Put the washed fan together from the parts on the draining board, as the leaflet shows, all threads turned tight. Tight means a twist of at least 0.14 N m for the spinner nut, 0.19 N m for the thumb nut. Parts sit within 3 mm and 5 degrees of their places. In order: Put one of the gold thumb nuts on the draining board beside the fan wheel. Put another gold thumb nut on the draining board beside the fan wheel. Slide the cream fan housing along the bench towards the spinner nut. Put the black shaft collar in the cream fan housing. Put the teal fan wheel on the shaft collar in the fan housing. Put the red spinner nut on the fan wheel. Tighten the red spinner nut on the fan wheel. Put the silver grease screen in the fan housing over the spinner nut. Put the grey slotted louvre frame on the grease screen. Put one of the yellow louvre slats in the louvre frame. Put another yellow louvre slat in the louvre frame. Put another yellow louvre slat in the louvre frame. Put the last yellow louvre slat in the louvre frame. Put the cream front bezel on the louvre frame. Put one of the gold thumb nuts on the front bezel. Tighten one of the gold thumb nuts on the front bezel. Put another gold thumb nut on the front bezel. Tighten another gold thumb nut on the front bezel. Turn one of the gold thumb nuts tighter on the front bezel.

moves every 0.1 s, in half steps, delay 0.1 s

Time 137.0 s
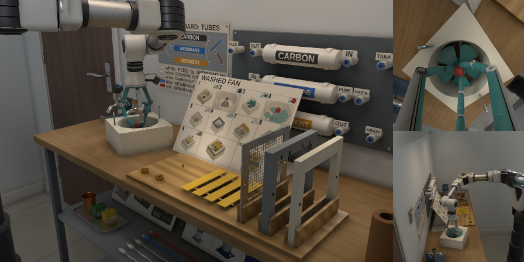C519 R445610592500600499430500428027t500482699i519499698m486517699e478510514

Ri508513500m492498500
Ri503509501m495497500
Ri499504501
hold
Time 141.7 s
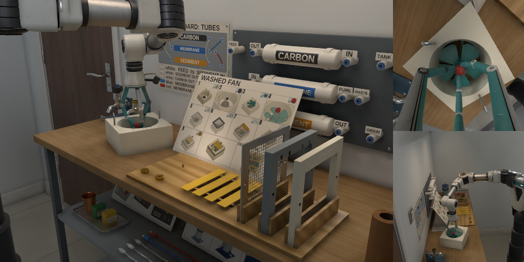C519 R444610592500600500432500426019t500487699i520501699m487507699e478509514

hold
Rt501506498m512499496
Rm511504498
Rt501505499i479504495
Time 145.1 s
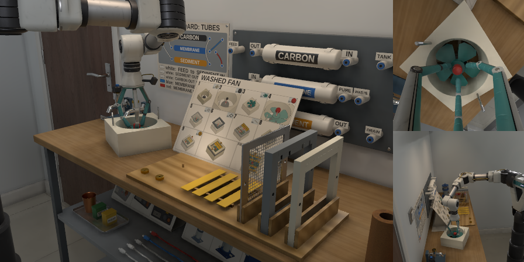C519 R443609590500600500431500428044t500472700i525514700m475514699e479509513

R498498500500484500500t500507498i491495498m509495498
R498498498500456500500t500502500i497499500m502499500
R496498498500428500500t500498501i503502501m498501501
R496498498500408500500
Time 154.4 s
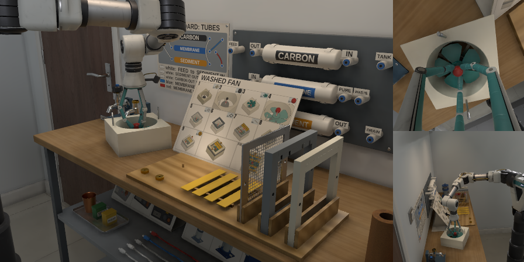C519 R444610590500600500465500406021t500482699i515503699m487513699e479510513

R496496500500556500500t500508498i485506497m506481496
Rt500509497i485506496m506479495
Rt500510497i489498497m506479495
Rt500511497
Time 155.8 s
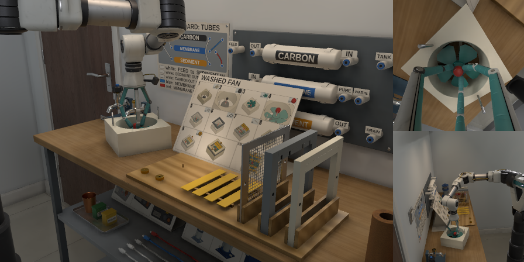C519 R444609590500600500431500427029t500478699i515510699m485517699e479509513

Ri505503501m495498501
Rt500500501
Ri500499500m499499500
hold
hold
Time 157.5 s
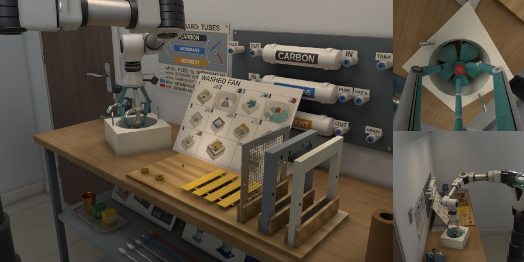C519 R443609591500600500431500427043t500472700i524514699m475515699e479509514

R498498500500458500500t500501500i499500500m501499500
R498498500500430500500
R496498500500410500500i502501501
R496496498500402500500
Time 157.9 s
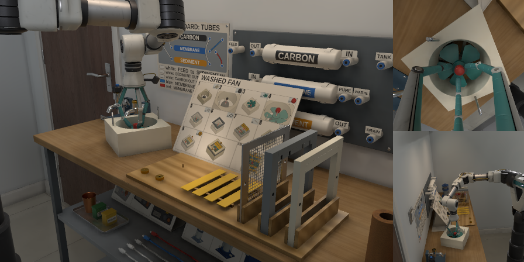C519 R443609591500600500447500415039t500474700i522513699m477513699e479510514

R496496498500400500500
R498496500500406500500
R498498500500432500500
hold
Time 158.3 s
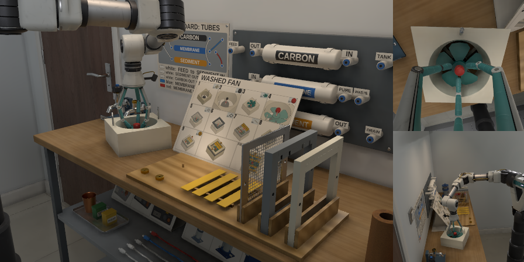C519 R443609591500600500501500400041t500474700i524513700m477513699e479510514

hold
hold
hold
hold
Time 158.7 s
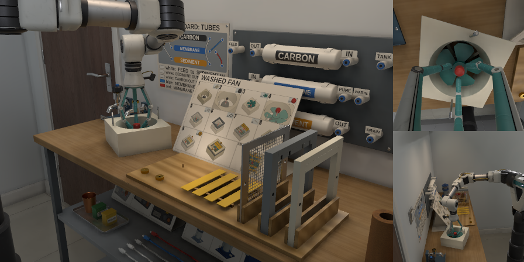C519 R443610591500600500517500402041t500474700i524513700m477513699e478510514

Rt500506500i495497500m504498500
hold
Rt500506500i495497500m504498500
Rt500506500i495497500m504498500
Rt500506500i495497500m504498500
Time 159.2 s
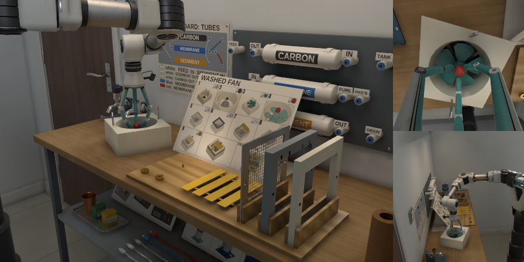C519 R443610591500600500517500401029t500481700i518510700m481511699e478510514

Rt500506500i499500500m504498500
Rt500501499i498499499m500499500
Rt500505498i492496497m505497498
Rt500508497i487492496m510494497
Ri488493496
R496496498500518498500
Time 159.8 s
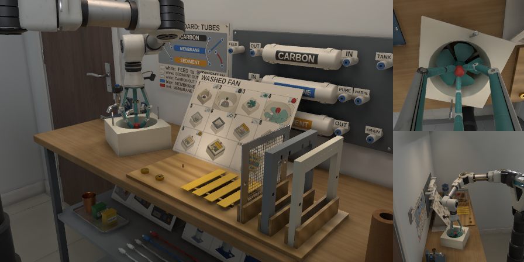C519 R443610591500600500517500401022t500485699i516509700m484509699e478510514

R496496498500550498500m509496497e500498500
R496496500500580500500
R498496500500598500500i488495496m507495497
R498496498500604500500t500508497i486497496m506492497
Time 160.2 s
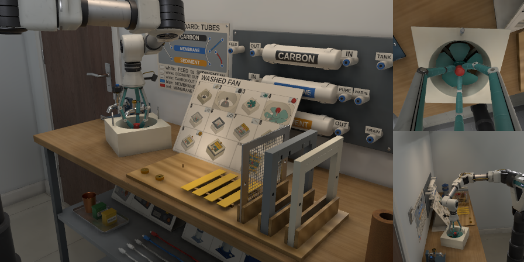C519 R443610591500600500488500401022t500485699i518506700m486512699e478510514

R496496498500606500500t500509497i483499496m507488496e502498496
R494496497500588498500t500510497i482502496m508485496
R494496499500556498500i481506495m507482495
Ri481508496m504479496
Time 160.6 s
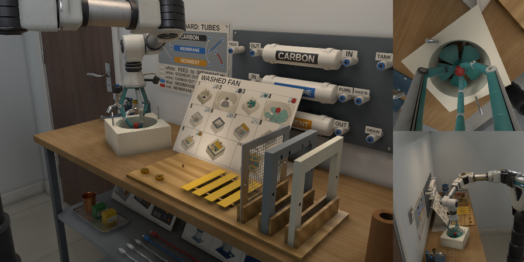C519 R444610591500600500437500422021t500486699i518500699m490516699e479510514

R494496497
Rt501510497
Rt501508497i479507495m511488494
Rt501505498m510502497
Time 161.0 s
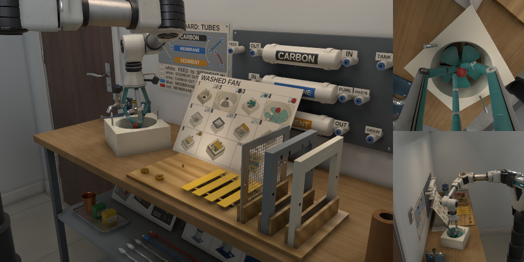C519 R444610591501600500432500427015t500490698i516504699m486497697e478509514

Rt501504499m510505498
Rt500505498i485500495m506508500
Ri485501495m508505499
Rt500502499i490500497m505503499
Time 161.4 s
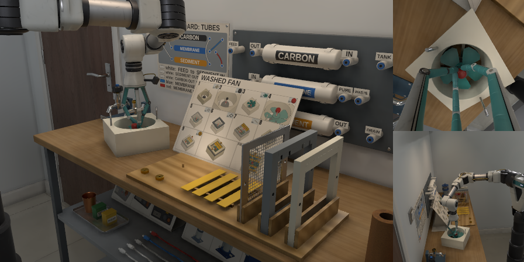C519 R444610591501600500431500427008t500493697i513506699m490496695e478509514

Rt500499500i498500499m501500500
Rt500498501i501500500m499500500
Rt500498501i501501500m498501501
Rt500498500i501502500m498502500
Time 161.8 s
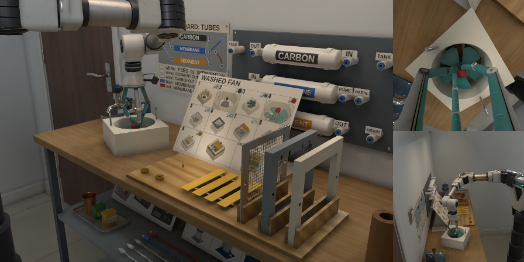C519 R444609591501600500431500427012t500491697i515505699m490494694e478509514

Rt500497500i501503500m497503501
Rt500491501i504505500m492509502
Rt500485502i509510500m484516504
Rt500487502i510510500m482519505
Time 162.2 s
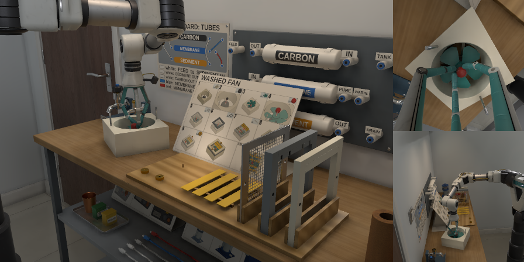C519 R443609591501600500432500427023t500484698i520509699m484499696e478509514

Rt500492501i505504500m490516503
Ri500499500m500505501
Rt500498500m505500500
Ri498499500
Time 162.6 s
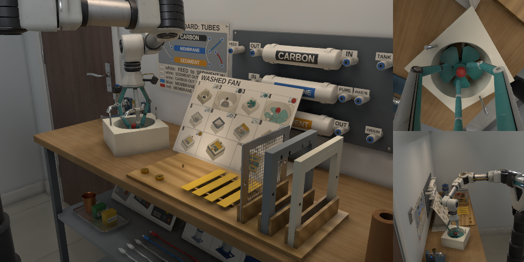C519 R443609591500600500432500427046t500473700i526515699m472516700e478509514

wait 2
R496498498
R492498495
R489498491
R485498489
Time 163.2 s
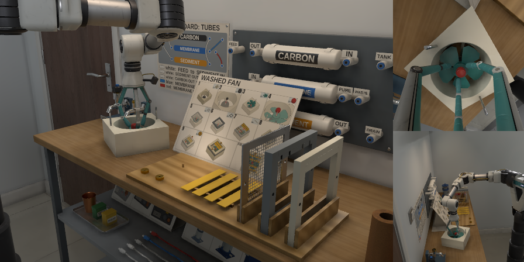C519 R443609591500600500432500427044t500472700i525514699m475514700e478509514

R487496489
R489496493
R492496495
R494498497
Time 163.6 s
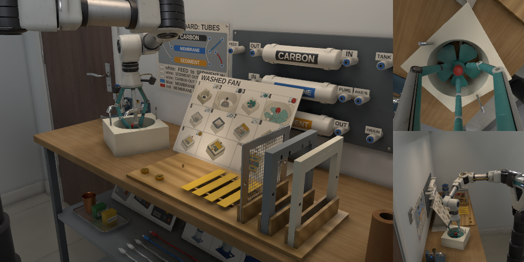C519 R441609589501600500432500427044t500472700i525514699m475514700e479509514

hold
hold
R496498498500494500500t500503499i497498499m503498499
R498498498500484500500t500507498i492495498m509495498
R498498500500456500500t500502500i498499500m502499500
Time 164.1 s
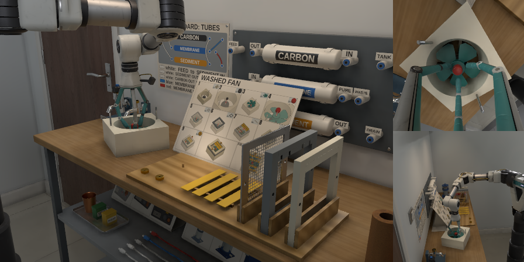C519 R441609589500600500432500426042t500472699i524514699m476514699e479509514

R498498500500428500500t500498501i502501501m498501501
R496498500500408500500
R496496500500400500500
R496496498500396500500
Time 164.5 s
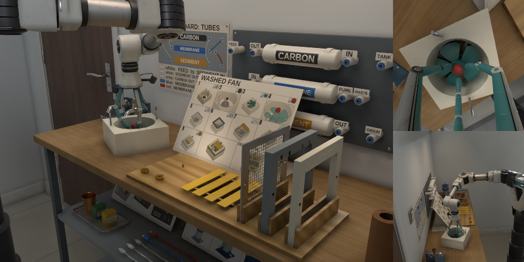C519 R441610589500600500461500408039t500474699i522513699m478513699e479510514

R498496498500402500500e502494496
R498498498500430500500
R498498500500462500500
hold
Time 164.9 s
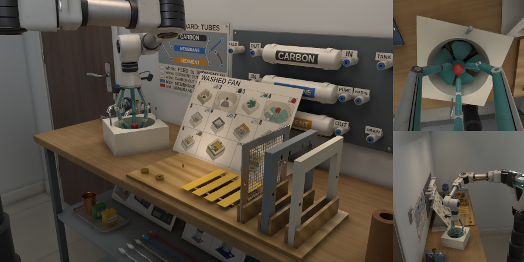C519 R441609589500600500515500401040t500473699i523513699m477513700e479509514

hold
hold
hold
Rt500505500i496498500m504497500
hold
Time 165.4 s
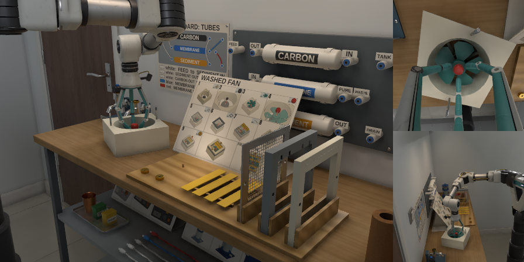C519 R441610589500600500521500402040t500474699i523513699m477513700e479509514

Rt500505500i496498500m504497500
Rt500505500i496498500m504498500
Rt500505500i496498500m504498500
Rt500505500i496497500m505498500
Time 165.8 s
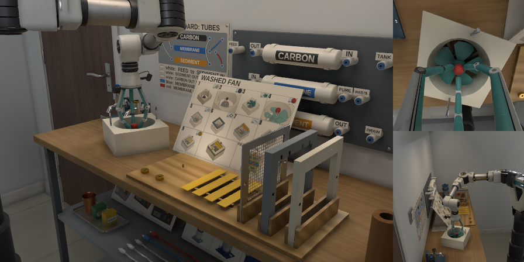C519 R441610589500600500521500402027t500481700i518510699m483509699e479509514

Rt500499500i500499500m504498500
Ri501500500m504498500
Rt500504499i496498499m502499499
Rt500509498i490495497m508496497
Rt500511497i488493496m510494496
Rt500509497
